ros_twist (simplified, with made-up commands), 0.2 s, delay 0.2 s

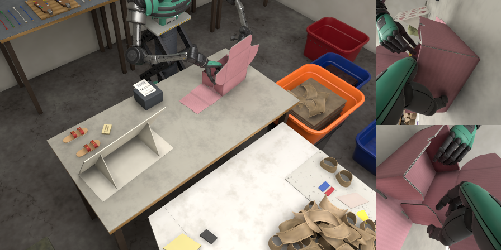R 530 -110 93, 55 -1 -83, 0 100 -1, 19, tips 15 23 124, 15 71 125, 6 43 72, -10 41 64, -22 40 58. L 501 95 40, 53 -22 -82, 12 98 -18, 22, tips 15 -33 124, 21 -81 125, 4 -58 125, -13 -59 122, -27 -60 109. Base. Camera 1417 -1198 1341, -47 45 -76, 69 72 1

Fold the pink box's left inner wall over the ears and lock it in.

right_twist: {linear: {x: -0.046, y: -0.147, z: 0.102}, angular: {x: 0.05, y: 0.70, z: -0.22}}
right_gripper: {position: 0.018}
right_thumb: {thumb_x: 0.000, thumb_y: 0.000, thumb_z: 0.000}
right_index: {index_x: 0.000, index_y: 0.000, index_z: 0.000}
right_middle: {middle_x: 0.000, middle_y: 0.000, middle_z: 0.000}
right_ring: {ring_x: 0.000, ring_y: -0.005, ring_z: 0.002}
right_little: {little_x: 0.000, little_y: 0.001, little_z: 0.006}
left_twist: {linear: {x: 0.000, y: 0.000, z: 0.000}, angular: {x: 0.00, y: 0.00, z: 0.00}}
left_gripper: {position: 0.016}
left_thumb: {thumb_x: 0.003, thumb_y: -0.017, thumb_z: -0.007}
left_index: {index_x: 0.002, index_y: 0.015, index_z: 0.000}
left_middle: {middle_x: 0.000, middle_y: 0.016, middle_z: -0.001}
left_ring: {ring_x: 0.000, ring_y: -0.020, ring_z: 0.002}
left_little: {little_x: 0.000, little_y: -0.026, little_z: 0.001}
cmd_vel: {linear: {x: 0.000, y: 0.000}, angular: {z: 0.00}}
